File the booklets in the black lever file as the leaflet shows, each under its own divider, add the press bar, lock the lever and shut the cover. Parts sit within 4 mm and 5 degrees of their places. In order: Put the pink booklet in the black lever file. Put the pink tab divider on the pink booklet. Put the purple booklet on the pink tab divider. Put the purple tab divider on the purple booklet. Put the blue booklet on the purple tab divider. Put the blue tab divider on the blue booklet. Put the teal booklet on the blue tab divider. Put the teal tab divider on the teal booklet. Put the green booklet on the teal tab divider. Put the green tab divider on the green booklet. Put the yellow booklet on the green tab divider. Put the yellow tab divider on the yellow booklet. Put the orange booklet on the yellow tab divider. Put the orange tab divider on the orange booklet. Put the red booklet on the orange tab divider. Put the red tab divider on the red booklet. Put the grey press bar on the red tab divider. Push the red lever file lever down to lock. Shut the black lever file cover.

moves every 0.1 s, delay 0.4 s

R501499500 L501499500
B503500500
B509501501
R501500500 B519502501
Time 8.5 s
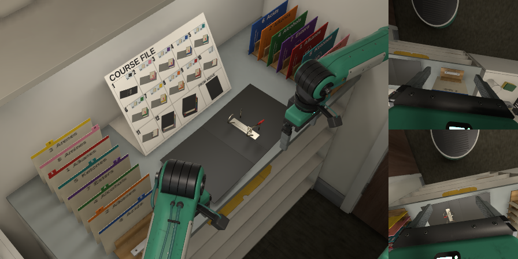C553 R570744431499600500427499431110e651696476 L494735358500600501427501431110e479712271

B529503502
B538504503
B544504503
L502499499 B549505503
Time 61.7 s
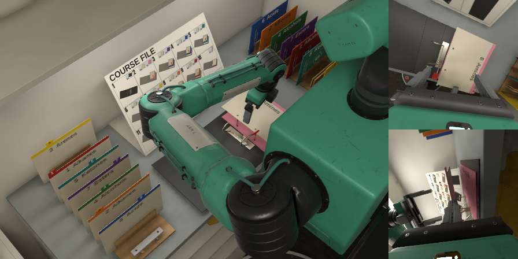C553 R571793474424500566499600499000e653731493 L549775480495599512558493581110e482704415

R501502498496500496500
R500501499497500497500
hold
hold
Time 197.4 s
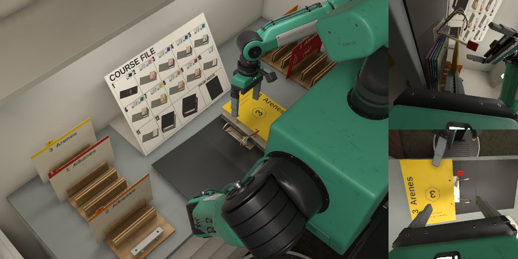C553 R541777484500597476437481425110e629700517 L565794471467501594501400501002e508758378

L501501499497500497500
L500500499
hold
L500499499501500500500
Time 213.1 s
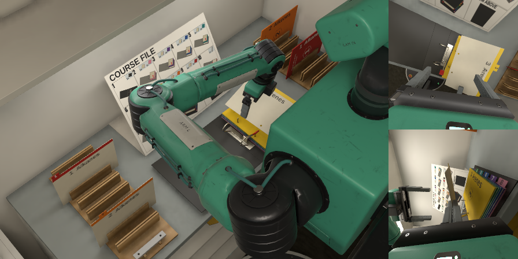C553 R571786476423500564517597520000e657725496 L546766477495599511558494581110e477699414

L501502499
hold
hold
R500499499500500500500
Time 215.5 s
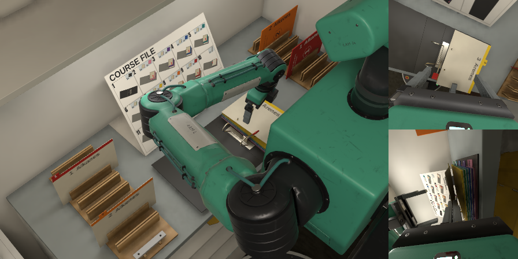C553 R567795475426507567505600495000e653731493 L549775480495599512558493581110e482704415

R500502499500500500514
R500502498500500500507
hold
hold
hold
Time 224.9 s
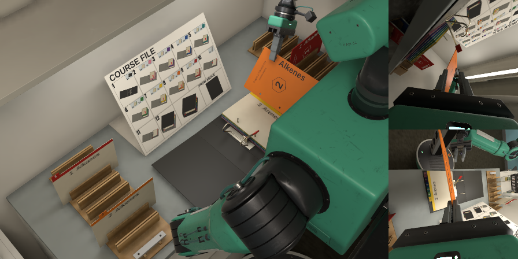C553 R560752507471577444439440448002e660681511 L566782453472475593439430463028e503761368

R496505497501500500500
hold
hold
hold
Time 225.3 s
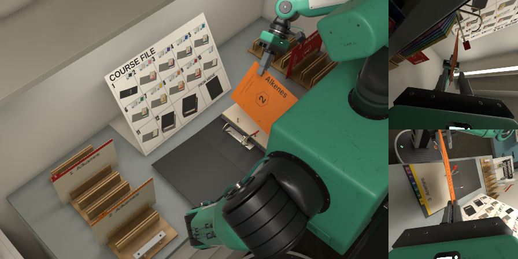C553 R553764506463574443436436457002e656687512 L566781460471469590437435457028e507761372

hold
L493497511
L488495523501500500492
L488492527e496491517
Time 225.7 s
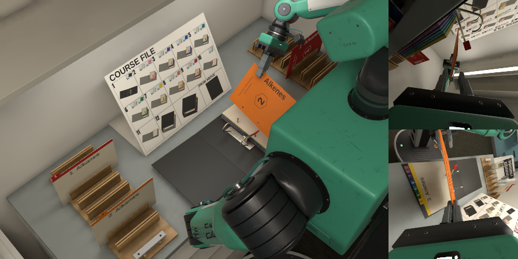C553 R553764505463574444436436457002e656687512 L567781460471469591437435458028e507761372

L492492523500500500478
L495494513
hold
hold
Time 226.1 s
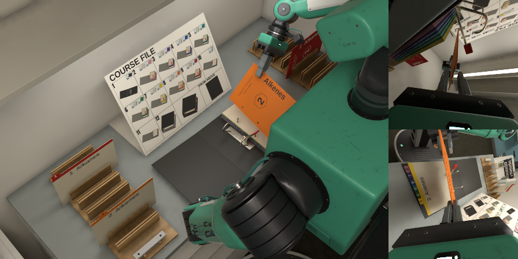C553 R553764505463574444436436457002e656687512 L564780466471468590437435457020e507760374

hold
L499498502
L499498502
hold
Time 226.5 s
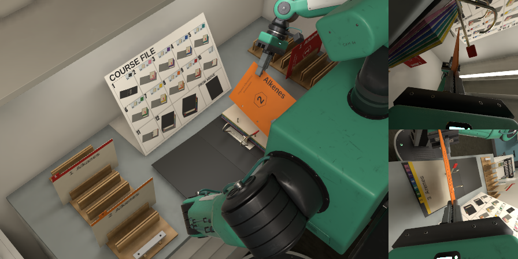C553 R553764506463574444437436457002e656687512 L562778471471468590437435457002e506758378

R501500495499500500528
hold
R500500497500500500500
hold
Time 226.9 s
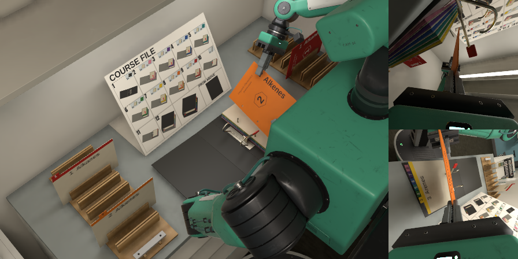C553 R553764506463574444437436457002e656687512 L562778471471468590437435457002e506758378

hold
hold
R501497500500500500540 L501500498500500501500
R505488506500500500540 L505504498498499505500
R509480511501499499540 L509509497494498509500
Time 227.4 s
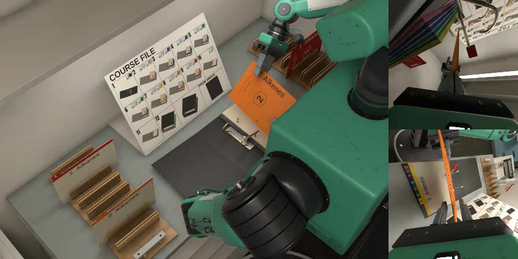C553 R553764506463574444437436457030e656687512 L562778471471469590437435457002e506758378

R506483503506497496540 L509512498490496514500
R498493489511494492536e491492505 L506512500487495517500
R490503476515492489500e477494510 L503512501485495518500
R485510468517491487500 L501512501484495519500
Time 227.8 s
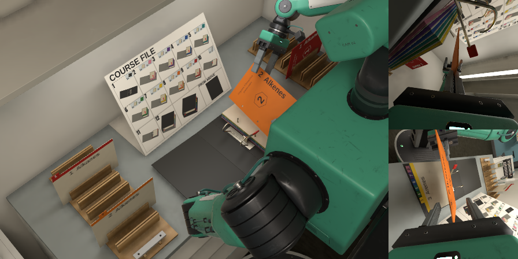C553 R555760508463574444436436457074e658685512 L564780471471471591442429459002e507758378

R484513464518490486500 L500512501484495520500e502499503
R484515464518490487500 L500512501484495520500e503498505
R482522467514492490500 L500512500485495519500e503499504
R482529471509495494500 L500512499486496516500
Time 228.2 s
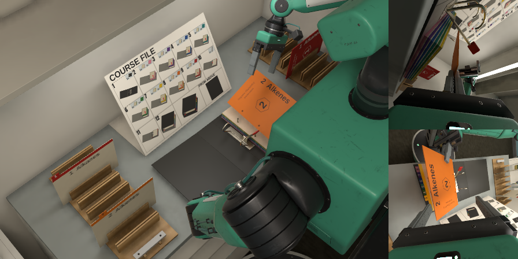C553 R552761501481588457434456439110e650683515 L566786472471483594466410473002e509759377

R485529478504498497500 L499510498489498512500
R488523485 L498507497492500509500
R494513491 L499503497496500505500
L500500498
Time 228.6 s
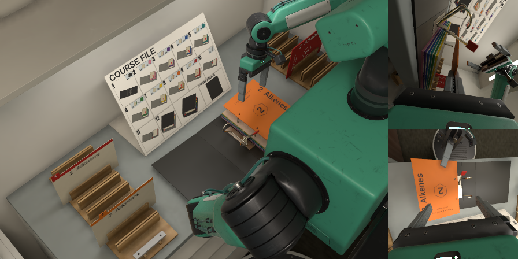C553 R544770487499597474437480426110e631687520 L565792472467496594493400494002e510758378

hold
hold
hold
hold
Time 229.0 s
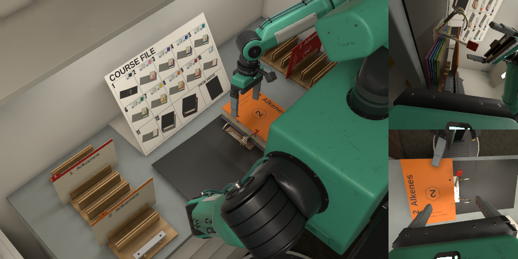C553 R541777484500597475437481425110e625691519 L565794472467501594501400501002e509759378

L499500499
L498501499500501500500
L498502499499501499500
L499501499498500498500
L500502499497500496500
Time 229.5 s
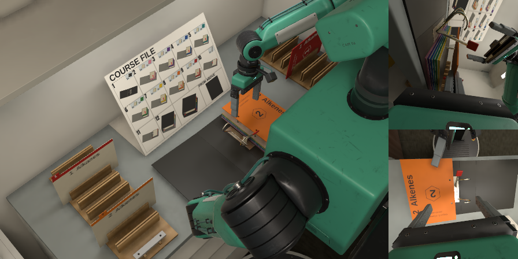C553 R541777484500597475437481425110e625691520 L565794472467501594501400501002e509759378

L501503499496500495500
hold
L500499499499500499500
hold
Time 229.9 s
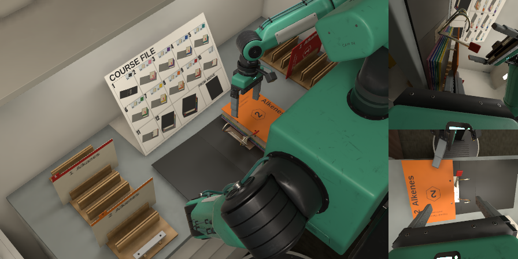C553 R541777484500597475437481425110e625690519 L564795472467505594498400504002e508759377

hold
L500499499500500500514
L500499499500500500506
hold
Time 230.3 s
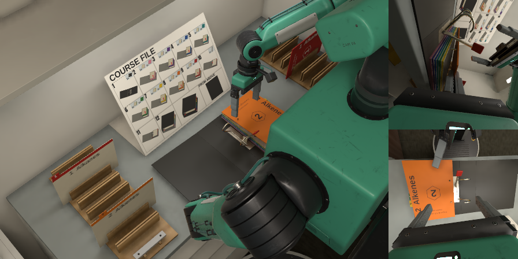C553 R541777484500597475437481425110e625691519 L565796472468509594495400508002e508759376

hold
hold
hold
R501499499502498500460 L502498492
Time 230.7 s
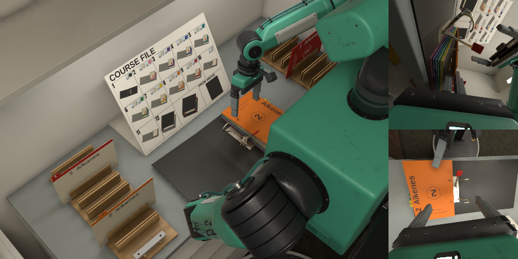C553 R541777484500597475437481425110e625691519 L565796472468509594495400508006e508759376

R503498501504494502460 L506495481
R506498502506490503460 L509493472500500500504e496503490
R509497502508487504460 L510490469e496503490
R510497503510484505464 L505489473499499498519
R510497504511482506500 L495490481495498495500
R510497505511482506500 L485490485490496491500
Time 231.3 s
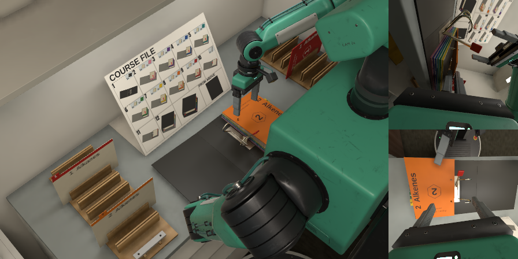C553 R542777484500597478440482422082e625690520 L566795469468509594495400508006e507760375

R510497505511482506500 L478487482485494487500
R511497504512481506500 L473484477482493485500e475499480
R511496503512481506500 L469482476481493484500e473497480
R510496504511481506500 L462482477482494485500e469494480
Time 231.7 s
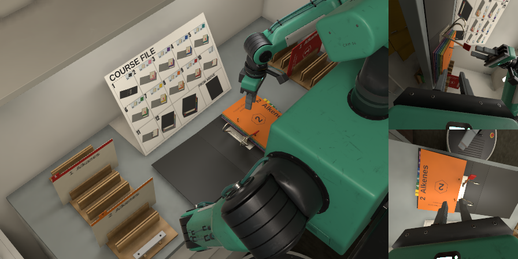C553 R546776486495600492463491408028e631688519 L566791458467516593490401513030e502761368

R510496504511482506500 L453482479484495488500e463490478
R509496504511482506500 L446481481486496491500e459486479
R510496503512481506500 L443481482487496493500e458482479
R510496503512481507500 L443481482488497493500e458479478
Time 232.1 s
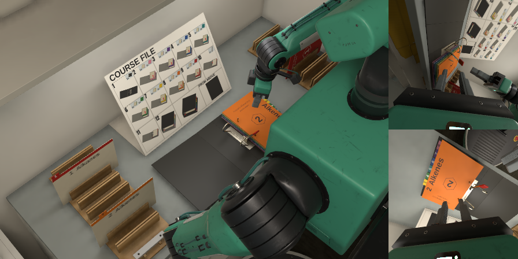C553 R550775488488599505486504401028e636686519 L556785450465543583470411533030e494761361

R510496502511481507500 L443481483488497493500e459475478
R510495503511482506500 L444481482487497493500e460473478
R510495503512481506500 L443481482487497493500e462470478
R509496503512481506500 L444481482488497493500e465469477
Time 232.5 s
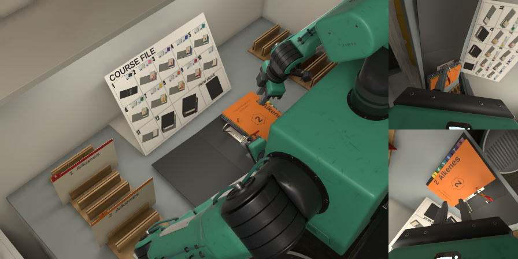C553 R554774491476596517512520403028e645685517 L535777442468565569455425549030e477755352

R509495502511481506500 L444481482488496493500e467467477
R510495502511482507500 L444482480486496493500
R510495501511482507500 L444483477484497493500
R510495501512481506500 L446487472481497494500
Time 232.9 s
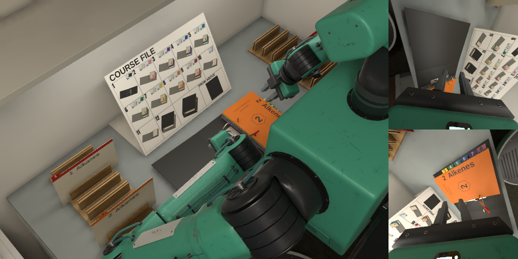C553 R559772493461589524538540417028e658683512 L508768434474581553445443560030e457741340

R510495501512481506500 L450493466477496495500
R510496501511482506500 L456498463475496495500
R508496501509485506500 L465501463476497496500
R507496501507488505500 L474503468479497497500e491484497
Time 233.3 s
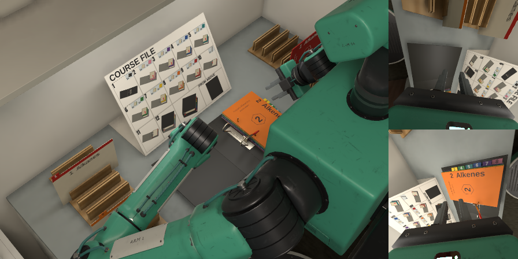C553 R562771494448581526552554434028e667681507 L487761427480591537437459566030e447730332

R505497500506490503500 L481503475484498499500e490482500
R503498500504494502500 L489502484490499500500e492485502
Le496492502
hold
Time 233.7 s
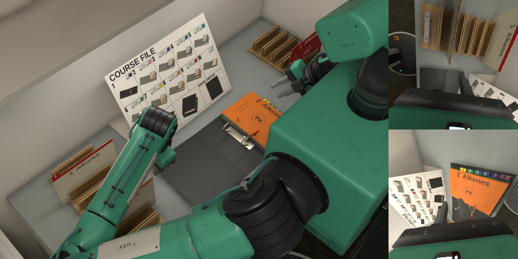C553 R566769495434572522561569461028e679678500 L467760411487599500431491572030e440717326

L500500499500500500500
hold
hold
hold
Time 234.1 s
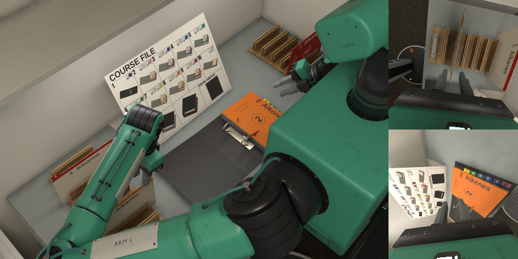C553 R567769495431569521562572469028e680677499 L463761406487598488430500572030e438713326

R501499499
hold
hold
hold
L498509497
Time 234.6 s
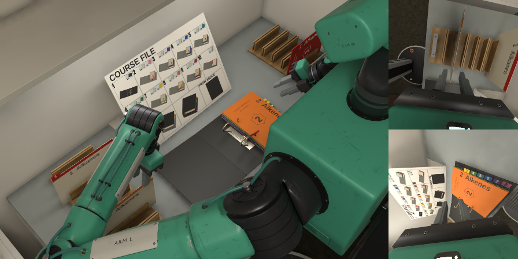C553 R567769495431569521562572469028e680677499 L463761406487598488430500572030e438713327

L496519495501501500500
L495525494
R500498498 L496526494500501500487
L497524495
L497519496500500500481
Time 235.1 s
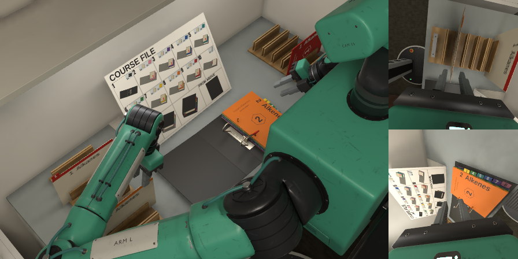C553 R568769495431569521562572469028e680677499 L463763406487598488430500572030e438714325

L499510498
hold
hold
hold
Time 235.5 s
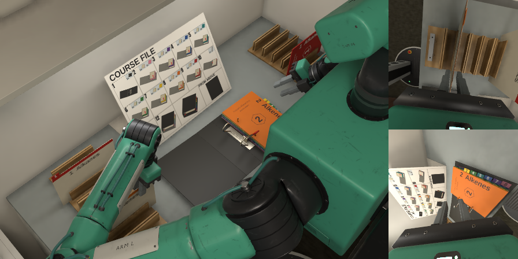C553 R568769495431569521562572469028e680677498 L461774404487598488431500573006e440717322

hold
L500502498
L500489498501500501500
R500499498501499500500 L500472497
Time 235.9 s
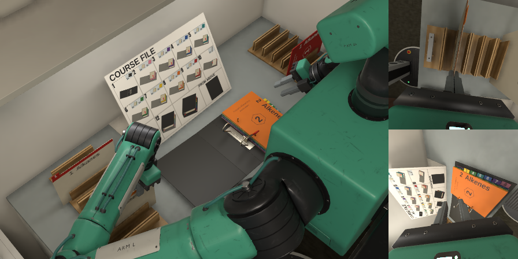C553 R568769495431569521562572469028e680677499 L461774404487598488431500573000e440717322

R501498495505497500500 L501453497501500501500
R501498491511495500500 L502442497502500502500e488473504
R500497487517493501500 L502438498e481453507
R499496484521491501500 L502438499501500501500e479439510
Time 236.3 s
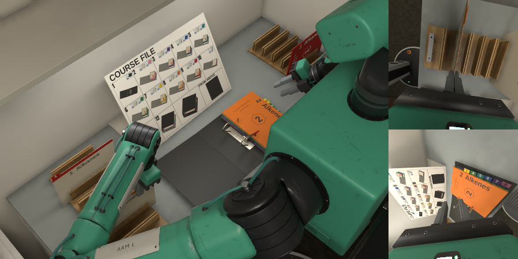C553 R568769495431569521562572469028e680677499 L461773404487598488431499573000e440716322

R499495483523490501500 L508442504500502501500e482440517
R499495482525489501500 L517449512500505500500e487447527
R499494482525489501500 L530466524499508500500e492459545
R500494481525489501500 L541482534498511499500e498474560
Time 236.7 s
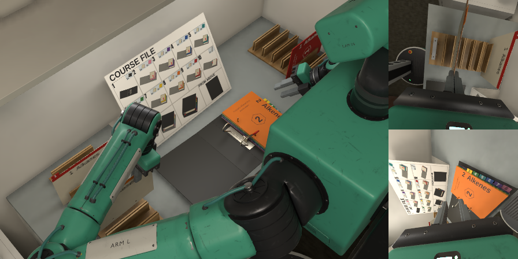C553 R567768491428564527564576488028e678679500 L461748404485598491432496573000e432697324

R500495482525489501500 L547494539498514499500e505479569
R499495481525489501500e491520502 L547500540499517499500e510483567
R499494480525489501500 L547505538499519499500e515493564
R499494479525489501500 L548509537499521499500
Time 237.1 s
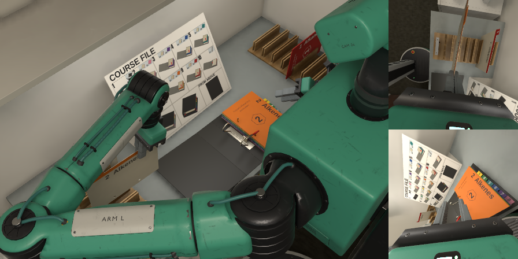C553 R567766484423552537562574526028e674684503 L470730411484598492438496578000e429680342

R498494479525489502500 L547512536500523499500
R498495479525489501500e496519497 L546515536500524499500
R499495478525489501500e497517497 L546516536500525500500
R499494478525489501500 L547516536501525500500
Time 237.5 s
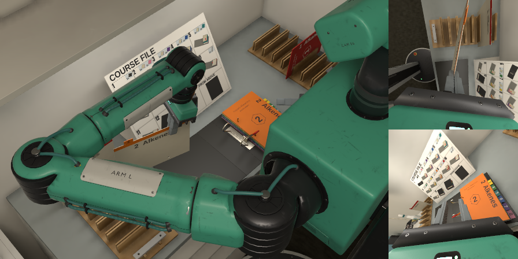C553 R566764476417538540555558560028e670691504 L490731428483598494460499592000e435676369

R498494479525489501500 L547516536501524499500
R498495479524489501500 L545517535500523499500
R495496483519491501500 L543517535500519500500
R490498488515493501500 L541517535501513500500
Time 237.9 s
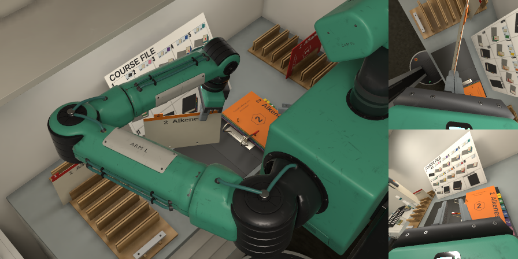C553 R566762468410522537543532585028e668699503 L510738444482598499494500600000e448680392

R483500496508496500500 L532515529501506500500
R479501502 L523512521
R484500502 L511506511
L503501502
